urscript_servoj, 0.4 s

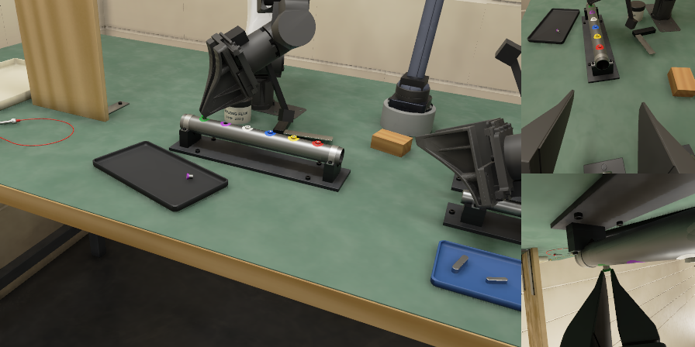R joints 38 -22 146 35 149 63, 300 -271 871, 67 -56 -48, 61 79 -6, 8. L joints 9 4 136 33 27 85, 285 92 909, -8 -89 -45, -96 18 -19, 75. Camera 977 175 1189, -79 -40 -47, -47 88 4
servoj([0.6709, -0.3826, 2.5531, 0.6180, 2.6036, 1.0932]) # right
rq_move(229) # right
servoj([0.1496, 0.0736, 2.3652, 0.5817, 0.4692, 1.4876]) # left
rq_move(0) # left

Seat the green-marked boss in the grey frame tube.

servoj([0.6702, -0.3787, 2.5548, 0.6157, 2.6020, 1.0977]) # right
rq_move(178) # right
